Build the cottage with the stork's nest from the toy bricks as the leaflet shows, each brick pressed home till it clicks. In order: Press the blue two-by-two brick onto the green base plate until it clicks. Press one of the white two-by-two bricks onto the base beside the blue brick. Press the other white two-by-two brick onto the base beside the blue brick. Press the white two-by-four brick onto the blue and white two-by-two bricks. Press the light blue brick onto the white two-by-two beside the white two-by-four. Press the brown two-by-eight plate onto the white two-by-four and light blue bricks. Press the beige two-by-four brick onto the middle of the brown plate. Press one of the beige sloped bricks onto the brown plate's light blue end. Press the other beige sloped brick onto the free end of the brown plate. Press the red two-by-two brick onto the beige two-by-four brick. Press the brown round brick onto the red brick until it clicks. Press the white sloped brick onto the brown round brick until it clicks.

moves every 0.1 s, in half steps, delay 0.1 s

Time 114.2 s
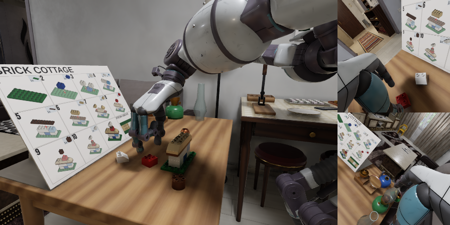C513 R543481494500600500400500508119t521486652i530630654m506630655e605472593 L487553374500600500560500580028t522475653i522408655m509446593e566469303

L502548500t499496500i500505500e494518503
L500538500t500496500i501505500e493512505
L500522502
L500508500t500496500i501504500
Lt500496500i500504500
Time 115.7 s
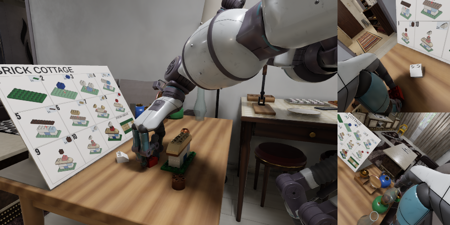C513 R543481494500600500400500508119t521486652i530630654m506630655e605472593 L487561374500600500561500579012t521465653i523419655m509446584e564472304

L500460502500504500500m500500496
L503446506500516500500e516476485
L507444511500532500500m500499497e529472475
L515442514500548500500e544474458
L523442510502558502500e560482446
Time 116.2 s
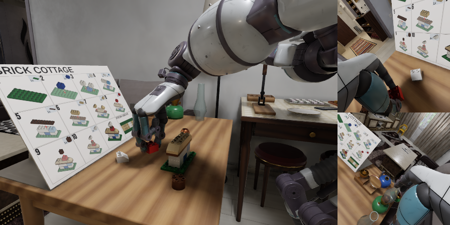C513 R543481494500600500400500508119t521486652i530630654m506630655e605472593 L489549376500600500576500565012t521465653i523419655m509446580e570467299

L531440509502564502500m500499498
L537444508502564502500
L543450508502564500500
L550460507502564500500e574508447
L555472510502564502500e578510446
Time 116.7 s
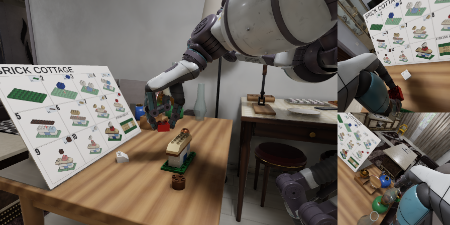C513 R543481494500600500400500508119t521486652i530630654m506630655e605472593 L498536378499600500599501515012t521465653i523419655m509445578e588466284

L559486510502562502500e571514455
L553504513500556500500e556524461
L539518514502546500500e539520476
L521530512502530498500e520518486
L507530507502514498500
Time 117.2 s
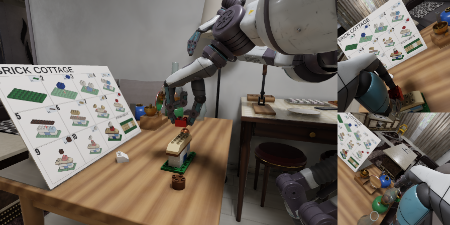C513 R543481494500600500400500508119t521486652i530630654m506630655e605472593 L509537381498600501596503472012t521465653i523419655m509445578e600470277

L504520504
L502508500
hold
hold
L498508502500502500500
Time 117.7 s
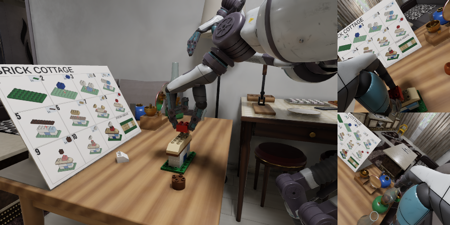C513 R543481494500600500400500508119t521486652i530630654m506630655e605472593 L510539382498600502595502470012t521465653i523419655m509445578e600472276

L496514502500504498500
L498514502
L498510500
L500510500
L500512500
